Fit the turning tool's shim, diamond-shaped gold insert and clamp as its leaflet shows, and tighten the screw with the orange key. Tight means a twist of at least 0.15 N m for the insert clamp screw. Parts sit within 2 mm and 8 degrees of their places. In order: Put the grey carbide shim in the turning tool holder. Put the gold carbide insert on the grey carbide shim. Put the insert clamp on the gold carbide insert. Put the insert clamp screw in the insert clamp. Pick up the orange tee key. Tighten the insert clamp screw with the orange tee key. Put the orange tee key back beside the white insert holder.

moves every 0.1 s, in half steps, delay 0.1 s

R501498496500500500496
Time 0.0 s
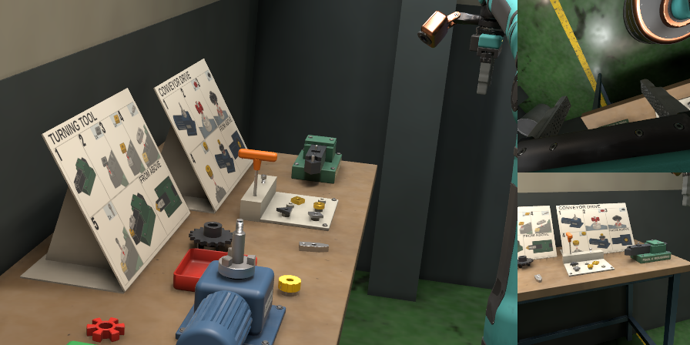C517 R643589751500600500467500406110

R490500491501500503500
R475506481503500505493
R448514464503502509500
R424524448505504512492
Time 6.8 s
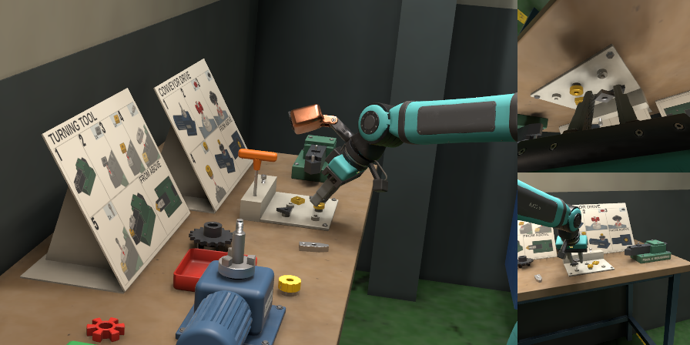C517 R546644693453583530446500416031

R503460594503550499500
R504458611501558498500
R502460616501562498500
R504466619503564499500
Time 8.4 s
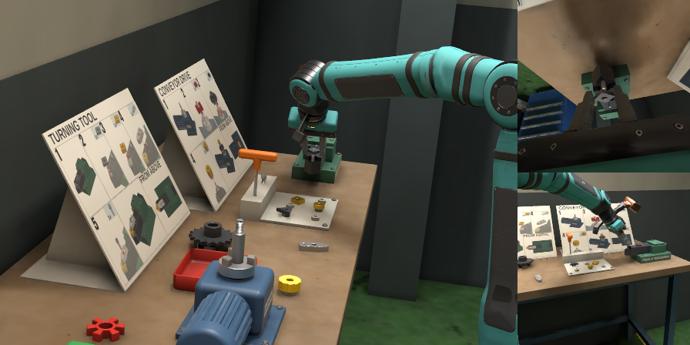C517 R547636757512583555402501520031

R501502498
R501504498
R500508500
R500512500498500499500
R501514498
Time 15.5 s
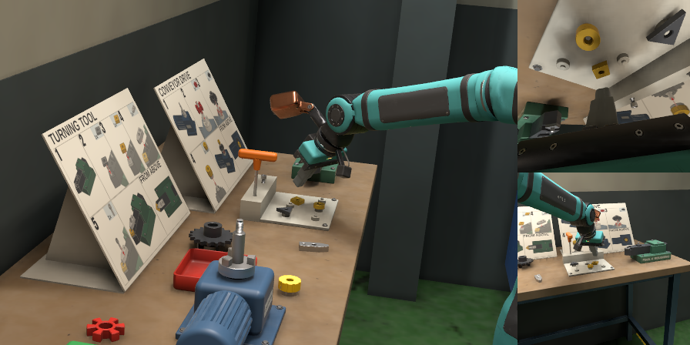C517 R536644720461582542427500431000

R503470497497518497517
R504458495493530496500
R502456494492538493519
R502462494491542495500
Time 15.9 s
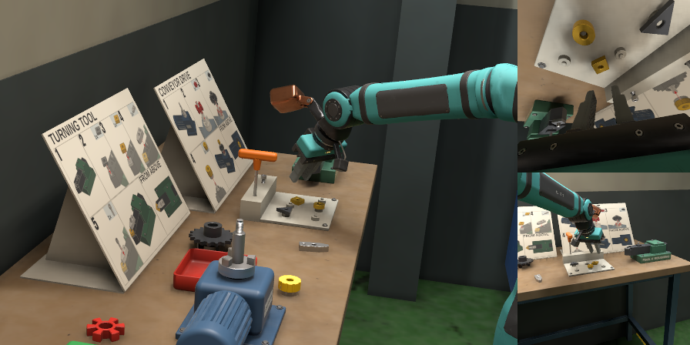C517 R536640719466584544421500439025

R504472495491542495513
R504486493489544494500
R505500491489544494500
R503516490489542496500
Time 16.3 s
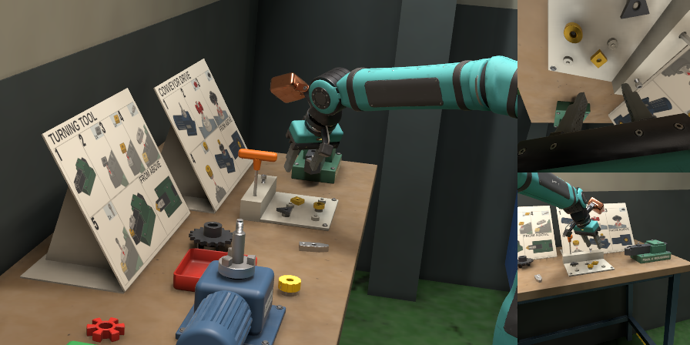C517 R537635719482587545407500463055

R502524492490538497500
R502524492492530498500
R502520494494520498500
hold
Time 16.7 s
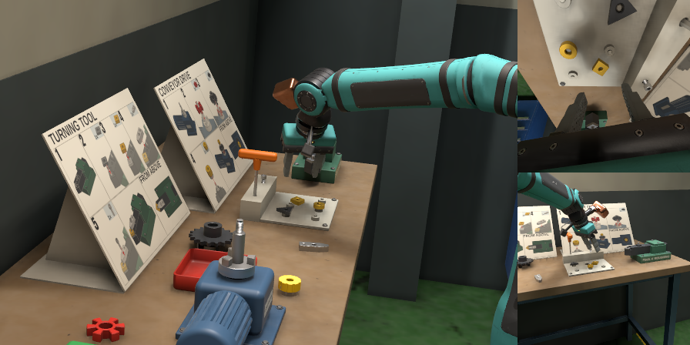C517 R537639717494590542401500487055

R501504498
hold
R501498498
hold
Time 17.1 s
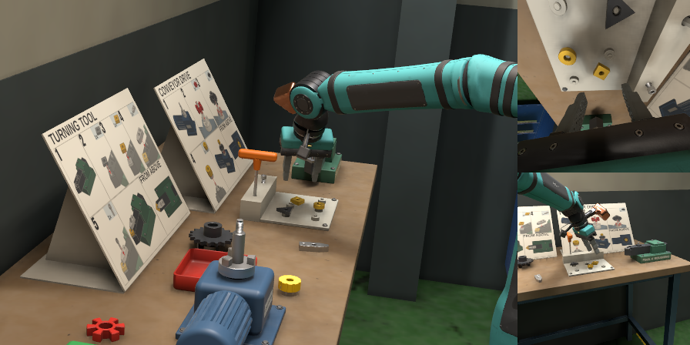C517 R537641717496591541400500491055

R503500499500500500497
R502512501
R501528503500500500494
R500544506
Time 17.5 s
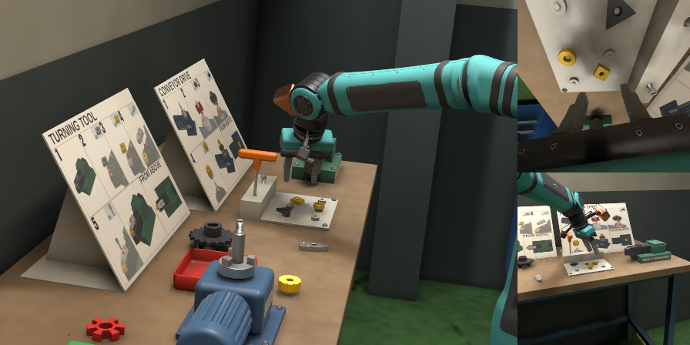C517 R537642717497591541400500491046

R499552508
R500548506
R501538504
R501522503
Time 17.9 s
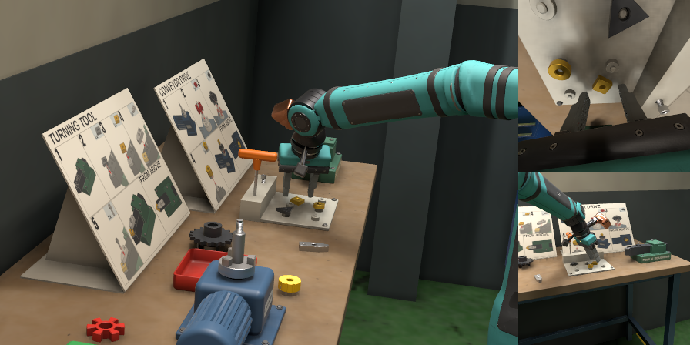C517 R537651719497591541400500491046

R502512501
hold
hold
hold
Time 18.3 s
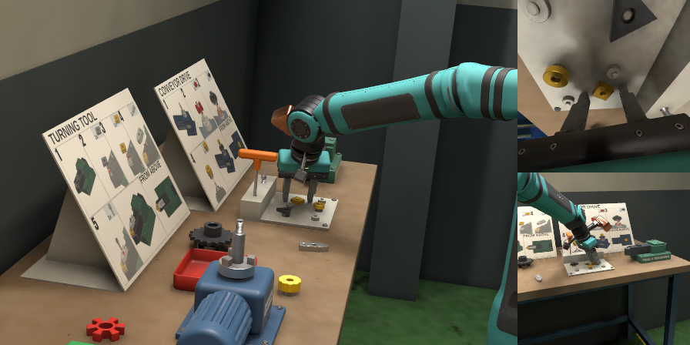C517 R537654719497591541400500491046

R501498498502500501460
R501498498502500501460
R503498499500500500460
R502498501499500502490
R500496500499500502490
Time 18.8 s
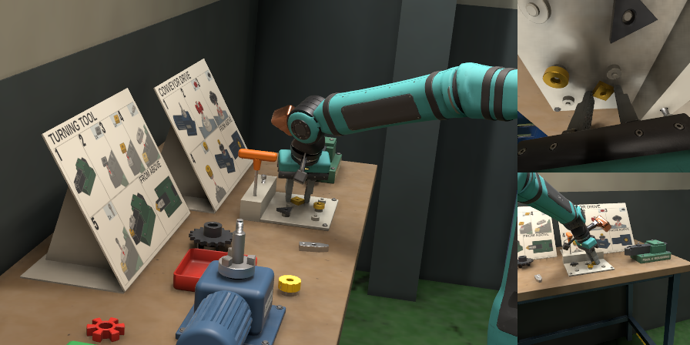C517 R537654719496591542400500491032

R501492498500500500490
R501486498
R501470498
R503458499
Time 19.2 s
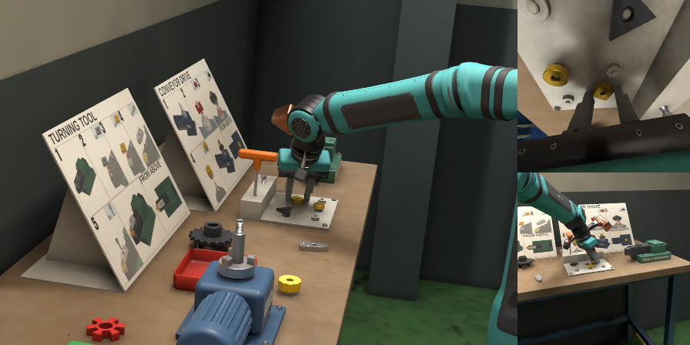C517 R537653719496591541400500491032

R503458497
R501466498
R501480498
hold
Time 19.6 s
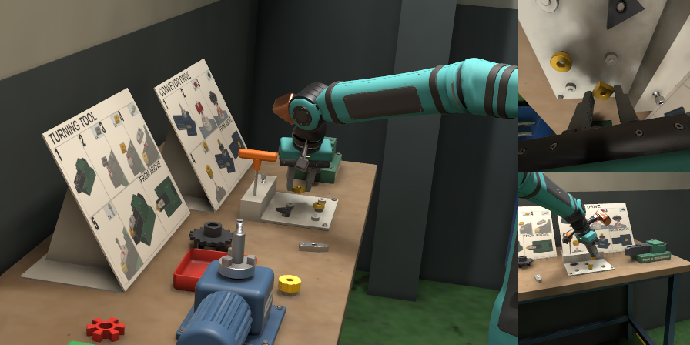C517 R537647719496591541400500491032

hold
hold
R506488513500504500500
R511476531500508500500
R516460560500512500500
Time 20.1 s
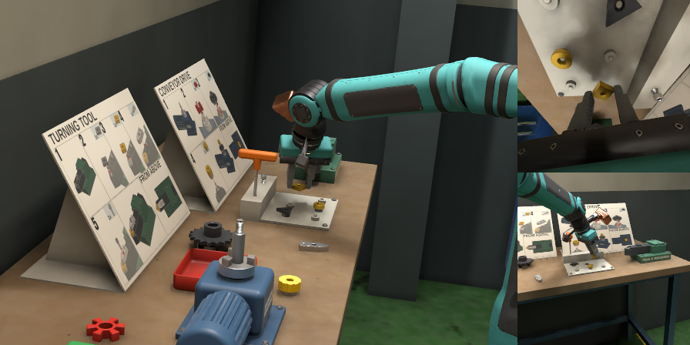C517 R537645720497591541400500492032

R524450581502516501500
R529448598503520499500
R532452603503522499500
R531460607503522499500
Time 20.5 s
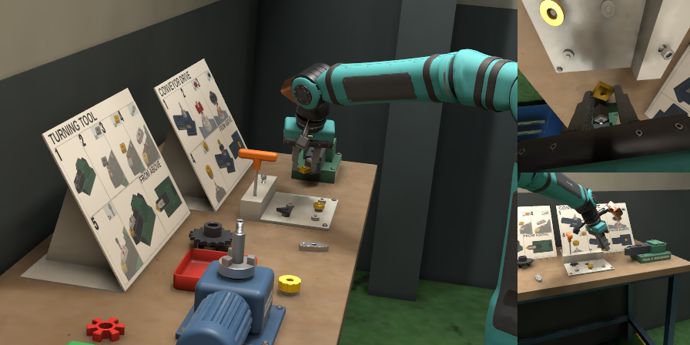C517 R541638734500591541400500501032

R530468604503522499500
R527482593503520499500
R523496572501516498500
R514508542501510498500
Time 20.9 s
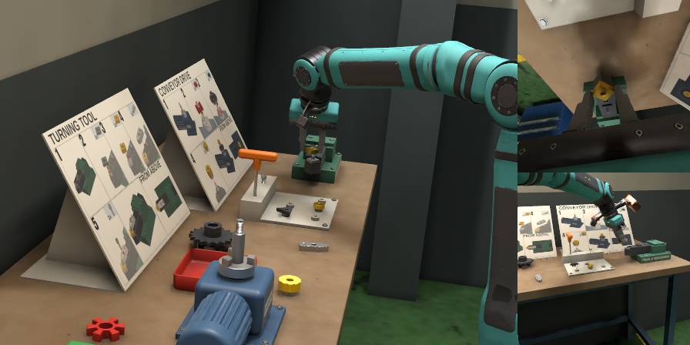C517 R546632753506591541401500515032

R507510517
hold
R501500496502500501500
hold
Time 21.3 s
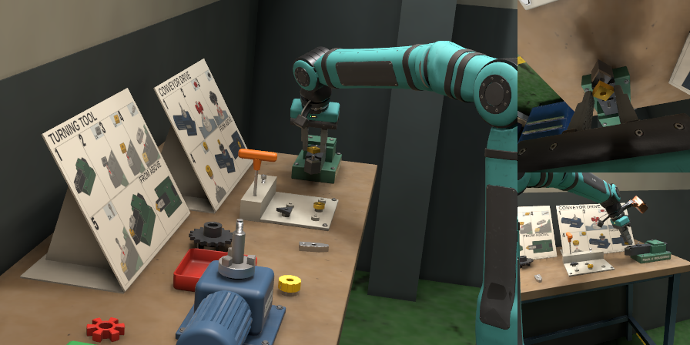C517 R547634759509591541402501520032

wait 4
R501496496
hold
hold
R501498498
R499502497
R501508498
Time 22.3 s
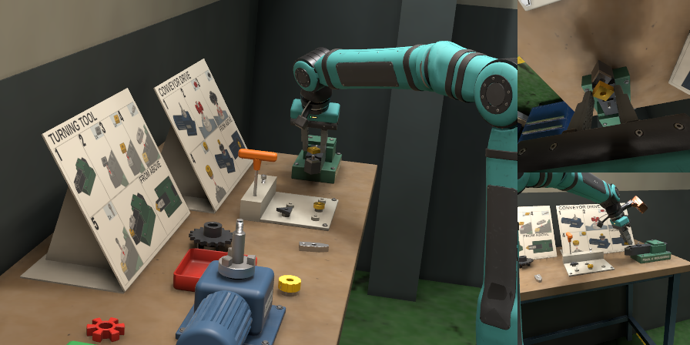C517 R547634759509591541402501520032

R501512496
R501514496
R501512496
R501510498
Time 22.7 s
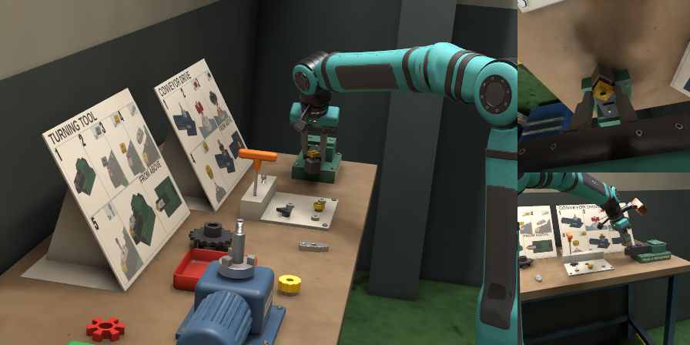C517 R547637759509591541402501520032

R501506498
R501502498
hold
hold
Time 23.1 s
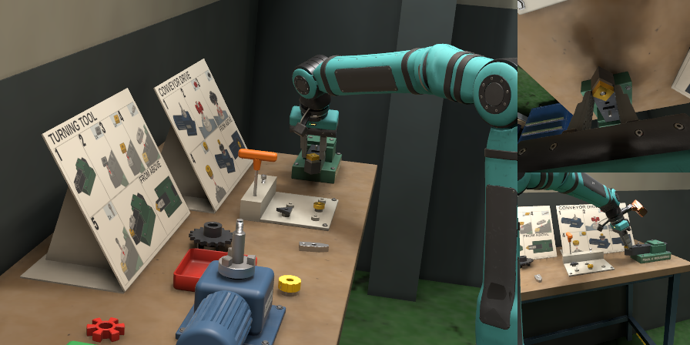C517 R547638759509591541402501520032

R501498496500500500510
hold
hold
hold
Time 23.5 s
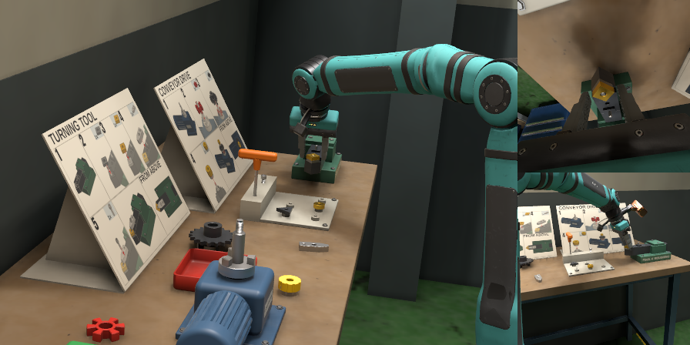C517 R547639758509591541402501520042

R501490498
R501478496
R499464483500494500500
R499456464503486499503
R496458434503472499500
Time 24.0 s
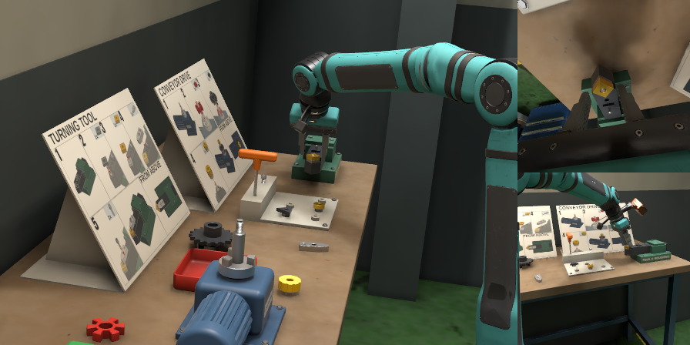C517 R547636758508591541402501519042

R495472404504456499500
R496484381506442502500
R495492370506436502500
R494498368505436504500
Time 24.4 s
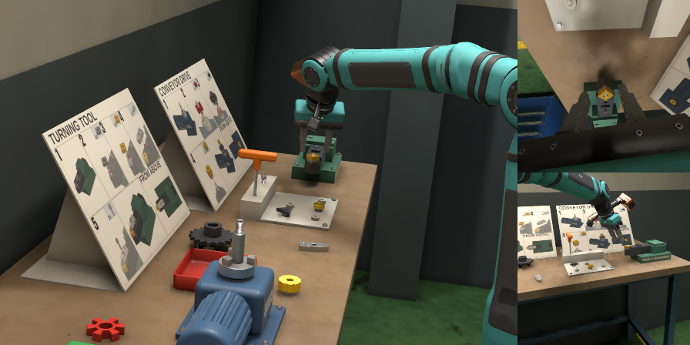C517 R546631745501590544400501499045

R492502367503436503500
R493506365503436503500
R495508366503436503500
R495510366503436505500
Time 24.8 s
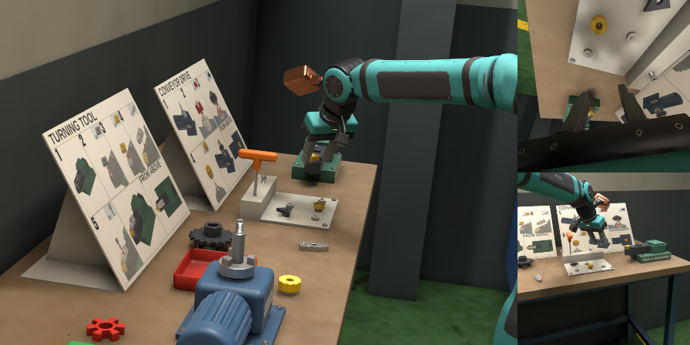C517 R545631718479588543411501454045

R495512366502436507500
R495516366502436507500
R495518364500436506500
R495522364500436506500
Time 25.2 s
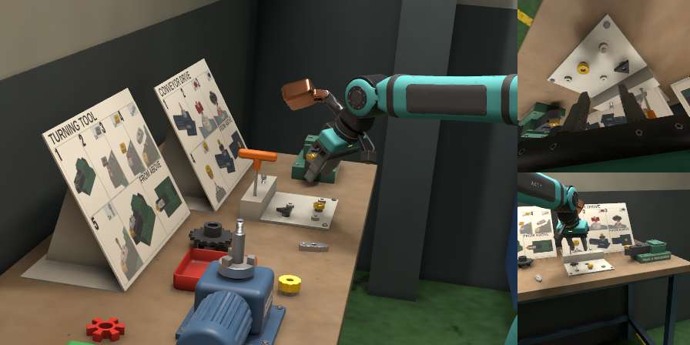C517 R544633694461586533437501423045

R495524364500438506500
R497526367498438506500
R499526372498440506500
R500524391496448505500
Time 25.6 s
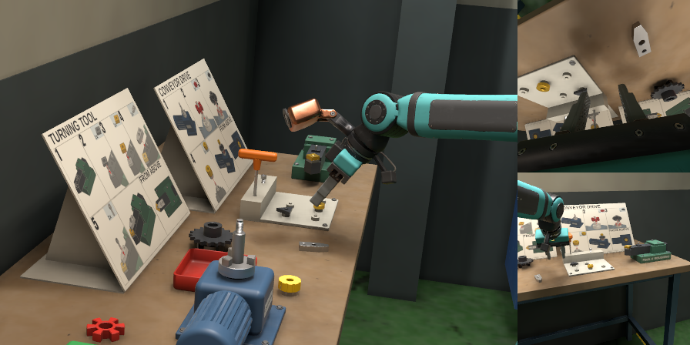C517 R544638669449584516472501404045

R499520420497462503500
R499512451497478503500
R501506477497490501500
hold
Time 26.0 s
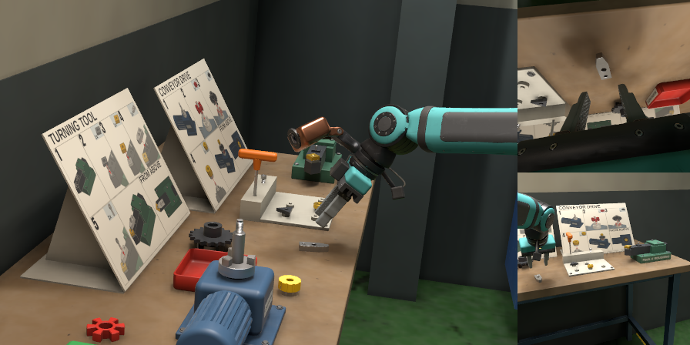C517 R544642653445583502498501400045

R500498500
hold
hold
hold
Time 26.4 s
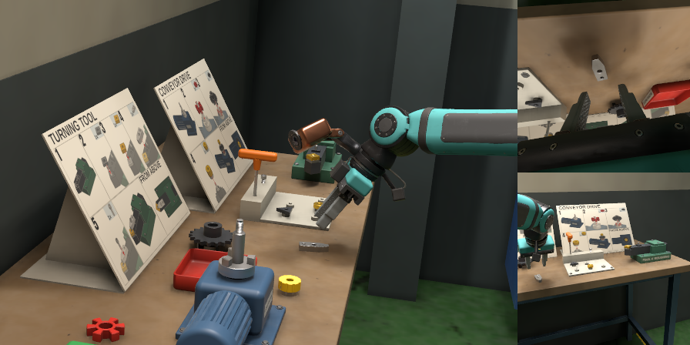C517 R544642652444583500499500400045

hold
R501500503
hold
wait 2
R498512499500500500496
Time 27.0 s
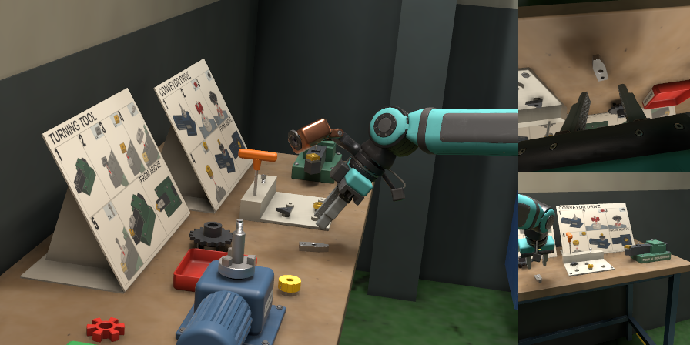C517 R544642652445583500499500400045

R494526500500500500489
R491544501
R489554501
R489550501502500501500
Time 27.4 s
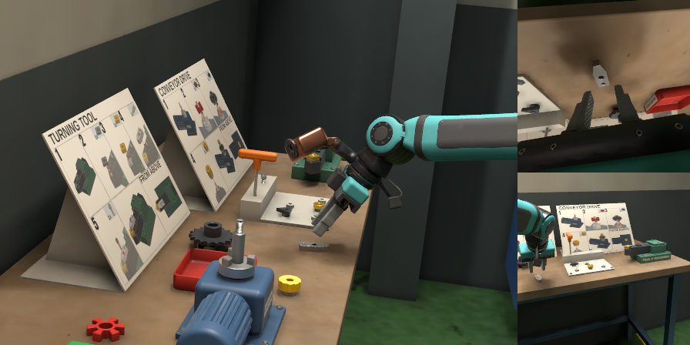C517 R543647652445583500499500400034

R492538499
R496524501
R498514499
R500508500
